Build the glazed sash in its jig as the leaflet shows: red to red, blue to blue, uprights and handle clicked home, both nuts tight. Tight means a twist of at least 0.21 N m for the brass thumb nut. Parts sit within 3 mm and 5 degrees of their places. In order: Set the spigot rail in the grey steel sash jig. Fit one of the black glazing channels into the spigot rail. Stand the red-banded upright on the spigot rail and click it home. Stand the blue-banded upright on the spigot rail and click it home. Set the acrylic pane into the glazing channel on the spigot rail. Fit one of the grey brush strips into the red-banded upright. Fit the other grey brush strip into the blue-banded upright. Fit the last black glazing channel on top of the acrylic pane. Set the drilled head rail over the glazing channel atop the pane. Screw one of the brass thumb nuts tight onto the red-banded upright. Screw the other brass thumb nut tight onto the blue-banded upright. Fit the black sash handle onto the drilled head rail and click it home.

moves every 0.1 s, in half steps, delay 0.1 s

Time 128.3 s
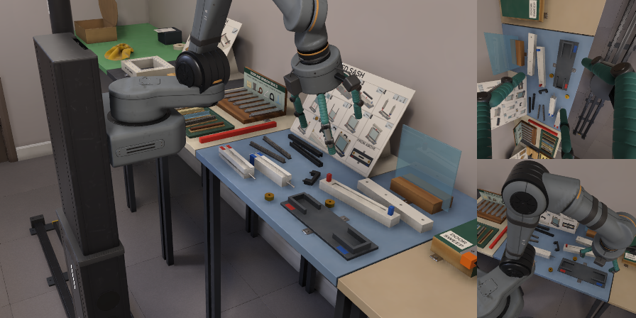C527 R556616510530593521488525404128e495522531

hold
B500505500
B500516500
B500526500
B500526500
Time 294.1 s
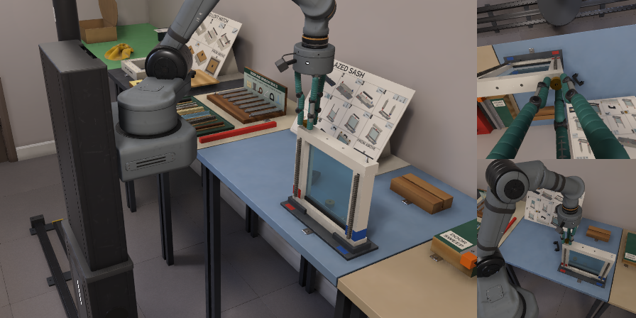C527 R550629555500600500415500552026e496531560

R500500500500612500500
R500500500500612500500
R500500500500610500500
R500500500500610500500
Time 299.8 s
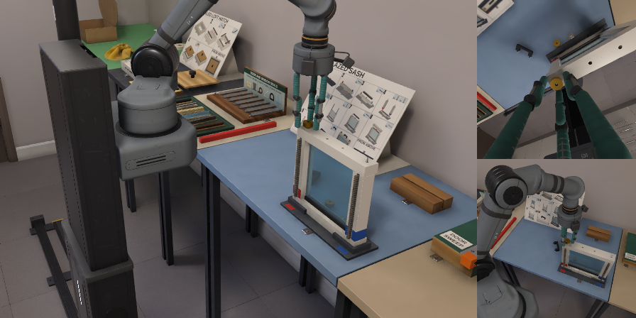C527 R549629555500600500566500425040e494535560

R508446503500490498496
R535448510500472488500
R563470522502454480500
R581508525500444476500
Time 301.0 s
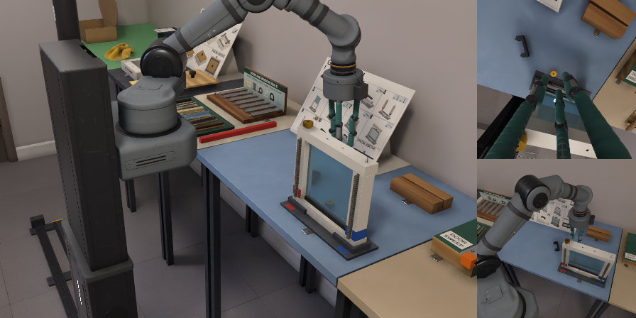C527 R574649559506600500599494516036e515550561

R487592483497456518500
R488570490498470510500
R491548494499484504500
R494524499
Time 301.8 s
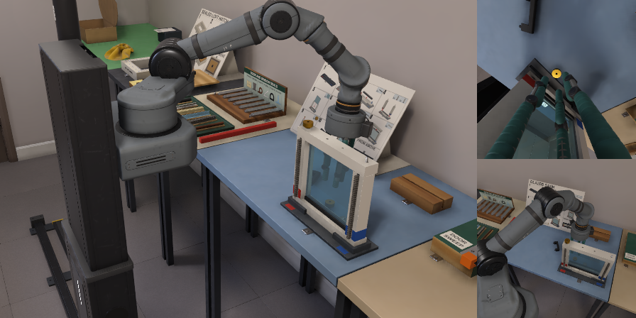C527 R571671555493600496587509549036e528564560

R500500500
R498506500
R496530497
R495554495
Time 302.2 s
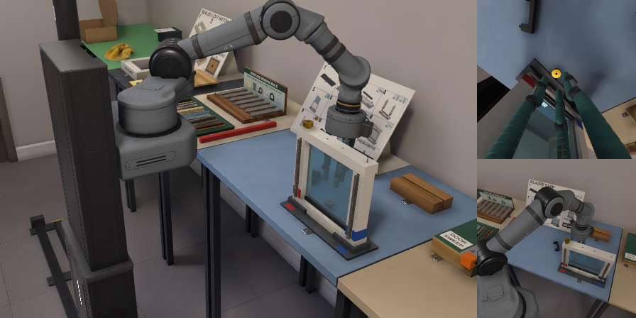C527 R571672555492600496587509549036e528564560

R497562493
R497554495
R496544497
R496534497
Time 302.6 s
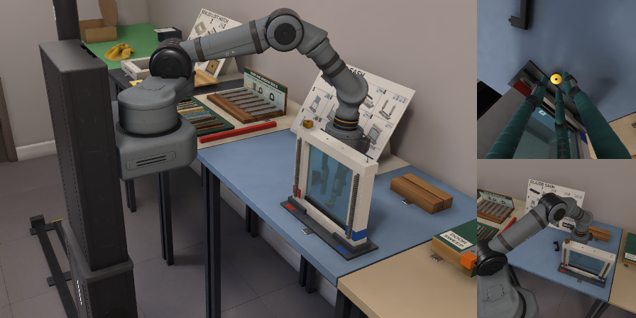C527 R570683554492600496587509549036e531571560

R498520498
hold
hold
R500498502500500500464
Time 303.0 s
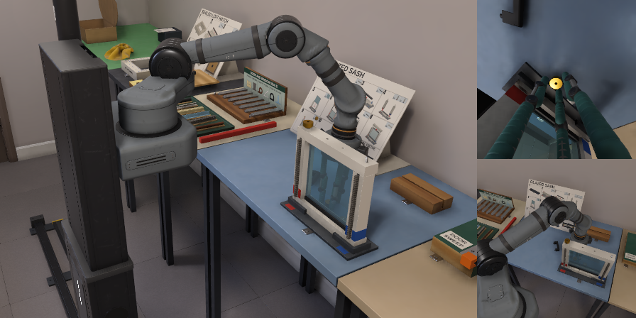C527 R570688554492600496587509549036e532575559

hold
R500500500
hold
hold
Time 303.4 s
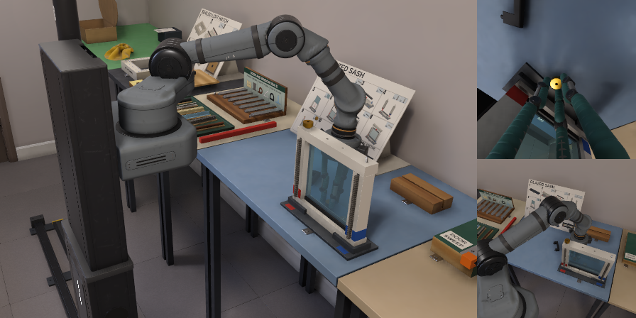C527 R569688554492600496587509549027e531574559

hold
hold
hold
hold
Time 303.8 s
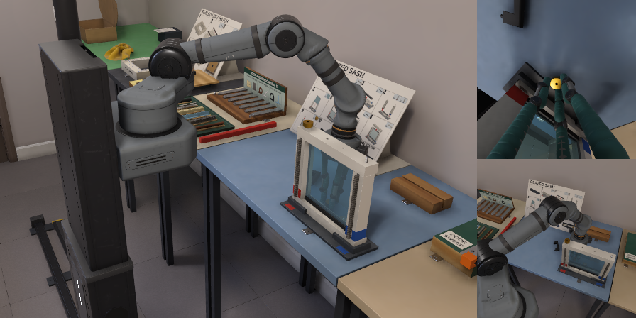C527 R569688554492600496587509549025e531574559

hold
R508470501500490498500
R518436503501478496500
R534414504500458488500
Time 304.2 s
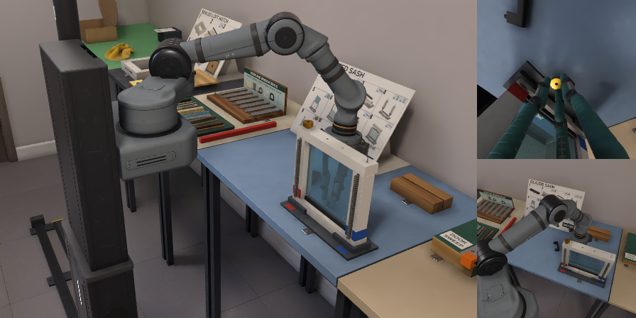C527 R571684554494600496584507553025e531573559

R547410500499442482500
R554412494496434477500e461444501
R552416483493434472500e458450494
R545420476489434472500e453448491
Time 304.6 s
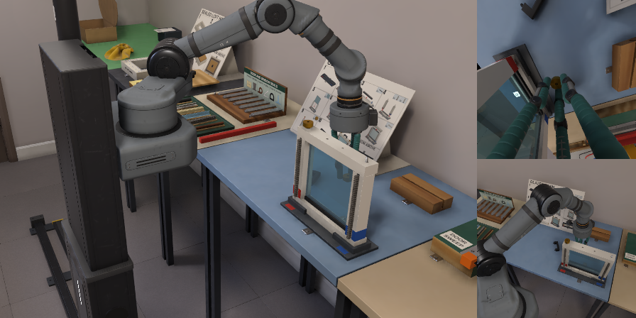C527 R581665553511599495554498584025e525560560

R536422468485434471500e452454487
R530426461480434474500
R522430455477432480500
R515432450476432487500
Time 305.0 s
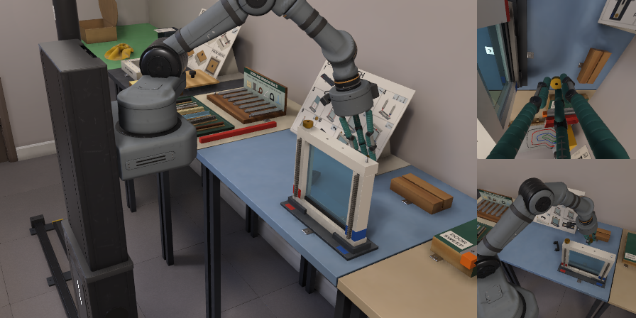C527 R588648546534594494507503600025e514549557

R508434445475432493500
R500438443474432499500
R493442440473432505500
R486448441475432514500
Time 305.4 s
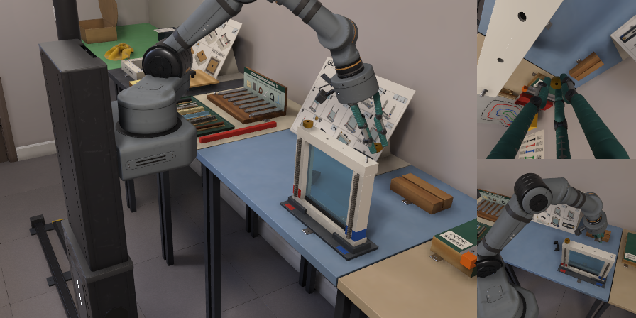C527 R589634534540591496458522588025e508541551

R482454442476432520500
R478460441479432525500
R476464443483432527500
R474470444487432528500
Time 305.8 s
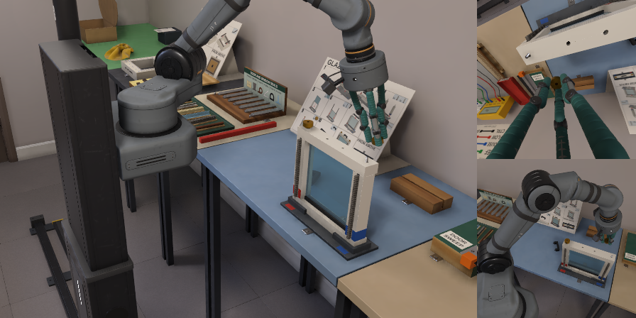C527 R585624521528596498418525552025e510537544

R471478448489432526500
R473490456493434525500
R478500467496438522500
R486508479497452514500
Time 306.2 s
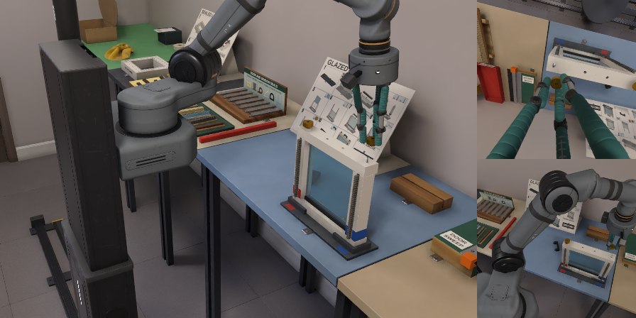C527 R579620511509600500401509504025e518536536

R492512490499468508500
R494508499499484504500e506512499
Re499510504
R500500500
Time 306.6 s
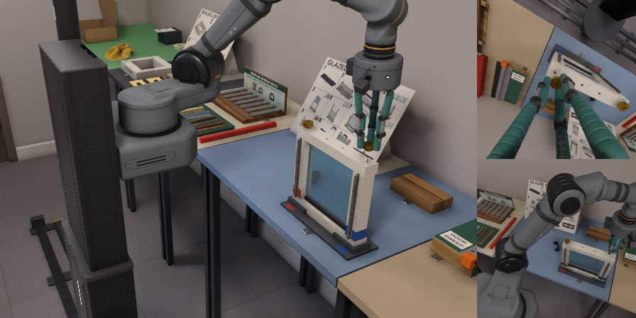C527 R577622509504600501401504484025e522538533

hold
hold
hold
R498500498500500498500
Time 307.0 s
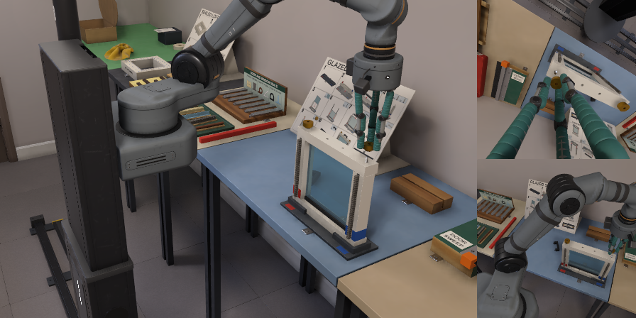C527 R578622509504600501401504484025e522538533

R497500493
R498500491500500498500
R498500489501500496500
R498500491
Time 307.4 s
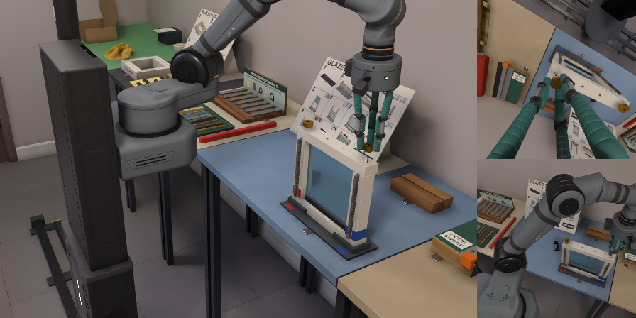C527 R577622507505600501401505484025e521538532

R496500491500500498500
R498502491500500498500
R498504491
R499506496
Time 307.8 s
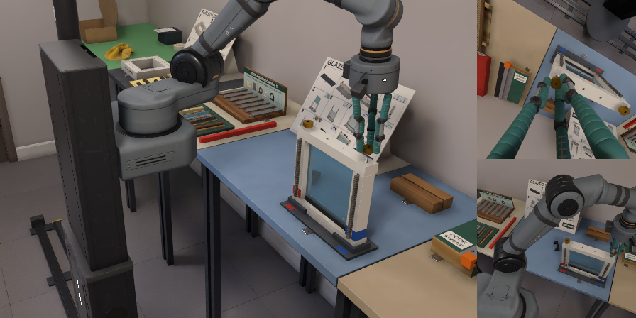C527 R576622505507600502402507484025e520538531

R500508500
R500510500
R500512500
R500510500
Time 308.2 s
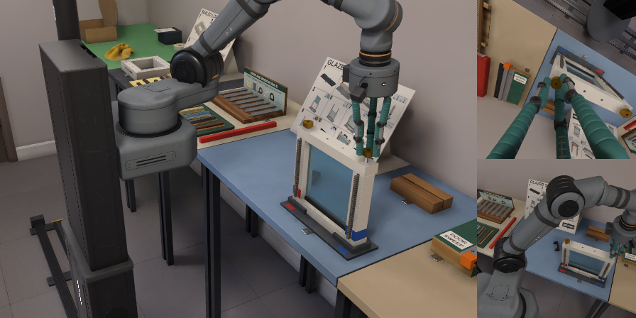C527 R576624505507600502402507484025e520538531

R500510500
R500512500
R500512500
R500510500
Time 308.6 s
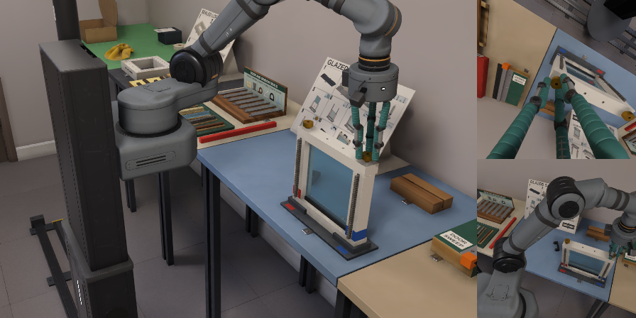C527 R576627505507600502402507484025e520539531

R500500500
hold
hold
hold
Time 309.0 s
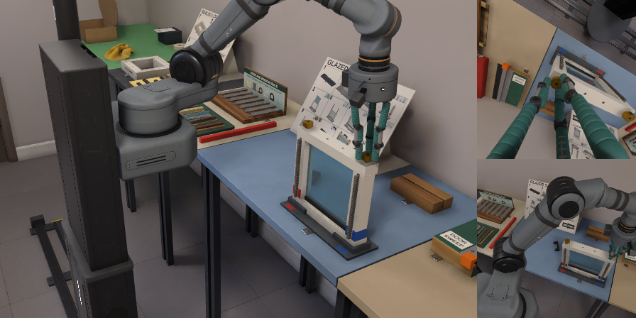C527 R576627505507600501402507484025e520539531

hold
hold
R500500498500500498510
R500500498500500498509
hold
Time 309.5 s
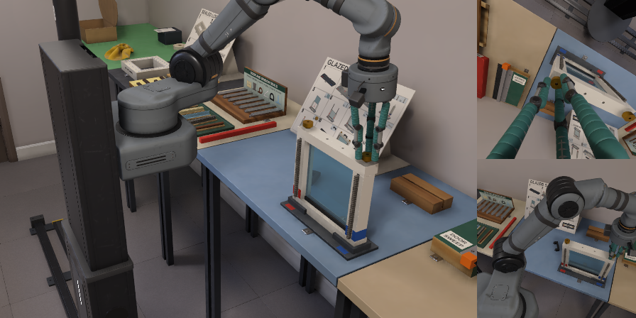C527 R576627505508600501402508484027e520539531

hold
R500502500502500502500
R502504502498500510500
R502508500495500515500
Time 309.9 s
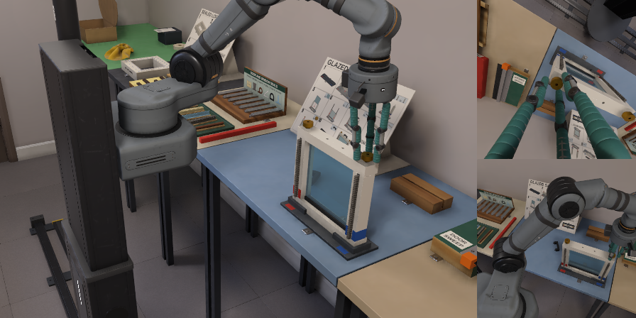C527 R576627505506600502402507484034e520539531

hold
R502502500499502504500
R498498500
hold
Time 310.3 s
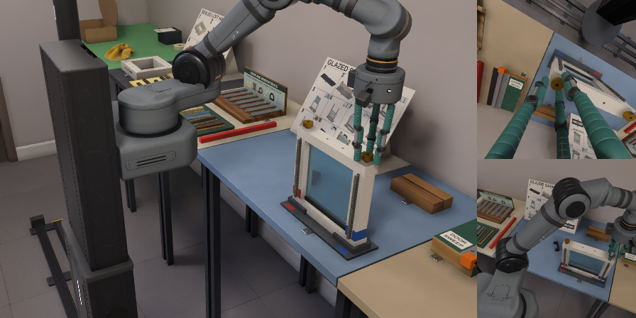C527 R577628505500600500401500485034e524541530

hold
hold
R502502500
hold
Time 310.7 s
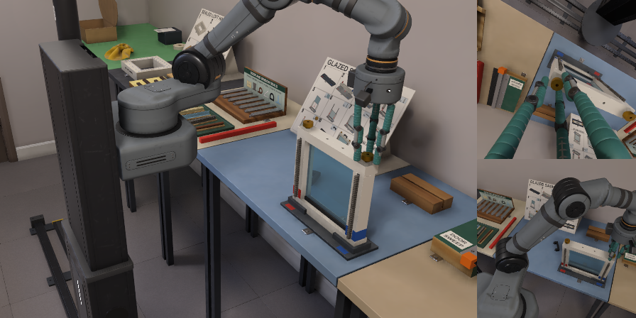C527 R577628505500600500401500485035e525541530

hold
R500500500500506500487
R500500500500542500500
R500500500500582500500
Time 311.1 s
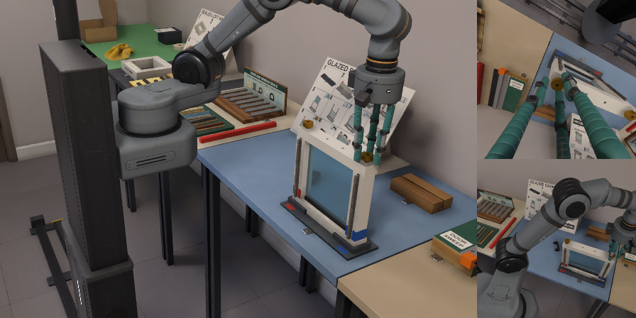C527 R577628505500600500400500490032e525541530

R500500500500600500500
R500500500500602500500
R500500498500604500500
R500500498500604500500e497516504
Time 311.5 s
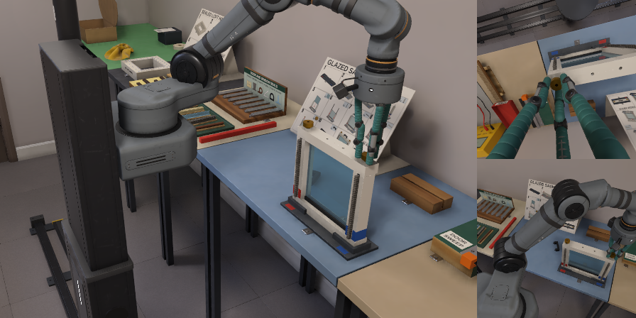C527 R576628505500600500420500560026e525542531

R502500498500604500500
R502500498500604500500
R502500498500604500500
R500500498500604500500
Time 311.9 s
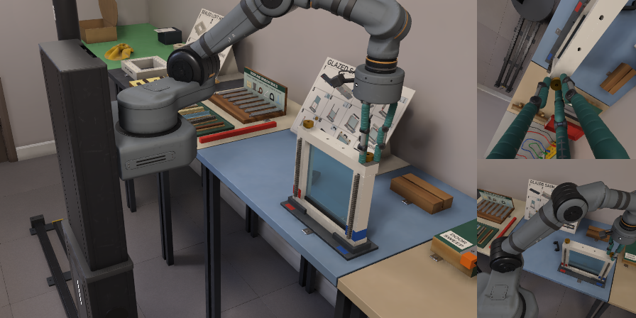C527 R577628505500600500485500599026e524545531

R501500496500604500500
R501500496500602500500
R503500496500602500500e498514502
R503500496500604500500
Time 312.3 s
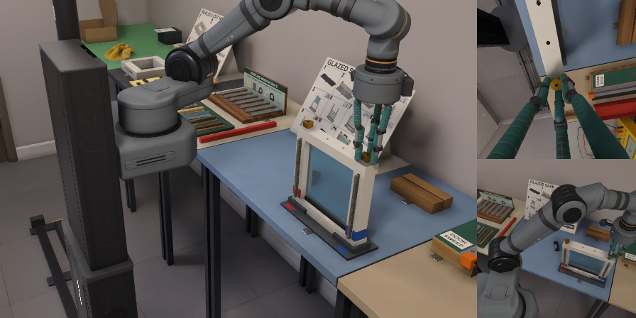C527 R576628505500600500559500581026e524546532

R501500496500604500500
R501500496500604500500
R501500496500604500500e500518500
R501500496500604500500
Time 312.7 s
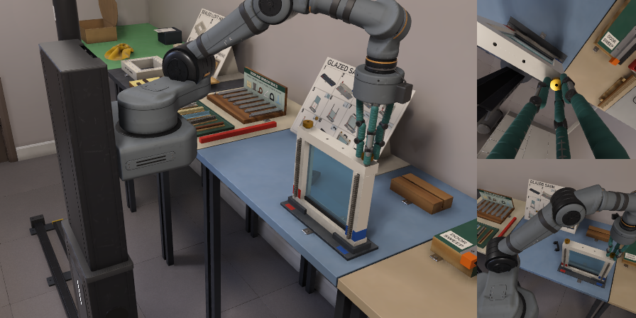C527 R577628505500600500599500516026e524549532

R501500496498604500500
R501500496498604502500
R501500496500604502500
R501500496500604500500
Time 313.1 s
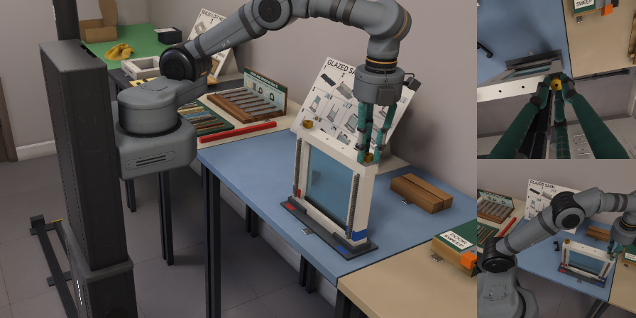C527 R577628505500600500581500442026e524552532

R500500498498604500500
R500500498500604500500e502520502
R500500498500602500500
R500500498500602502500
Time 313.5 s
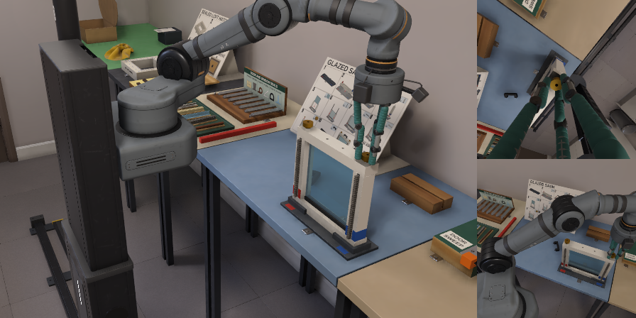C527 R577628505500600500517500401026e524555532

R500500498500604502500
R500500498500598500500
R500500498500560500500
hold
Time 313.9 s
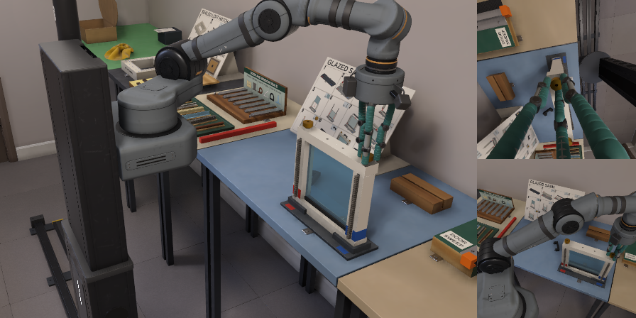C527 R577628505500600500448500415026e524558532

R500500498500504502500
hold
hold
R500500498500452500510e500498500
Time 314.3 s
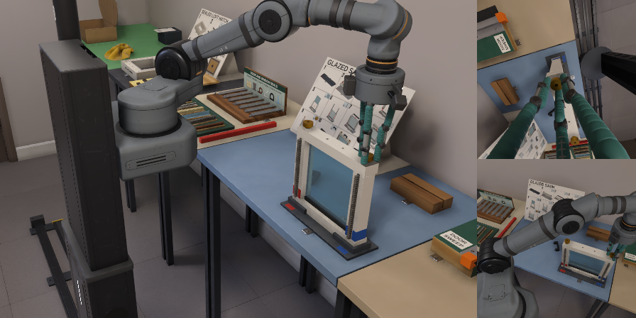C527 R577628505500600500444500417026e524558532

R500500498500406500508
R500500498500388500500
R500502500500388500500
R500500502500390498500
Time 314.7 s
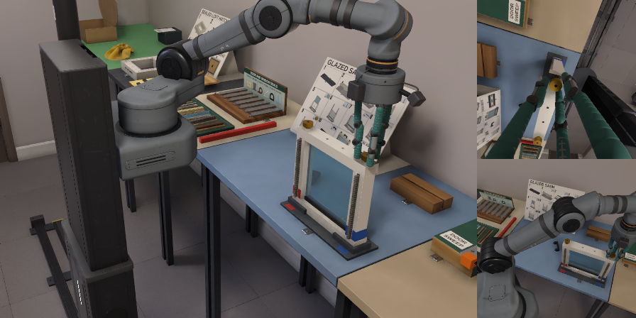C527 R577628505500600500506500400034e524556532

R500500502500390498500e496490501
R500500500500388500500
R500500500500388500500
R502500500500390500500
